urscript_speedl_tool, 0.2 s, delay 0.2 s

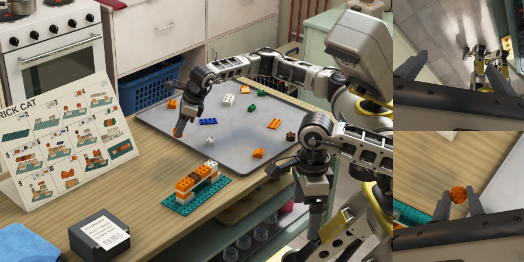R -58 978 1601, -36 93 2, 2 -1 100, 30. L 230 798 963, 0 100 0, -9 0 100, 110. Base. Camera 1081, 0 52 85, 100 0 0

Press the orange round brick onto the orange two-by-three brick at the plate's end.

speedl(in_tool([0.016, -0.230, -0.024, 0.22, 0.01, -0.62]), a=5) # right
rq_move(255) # right
speedl(in_tool([0.000, 0.000, 0.000, 0.00, 0.00, 0.00]), a=5) # left
rq_move(0) # left
set_base([0.000, 0.000, 0.00])
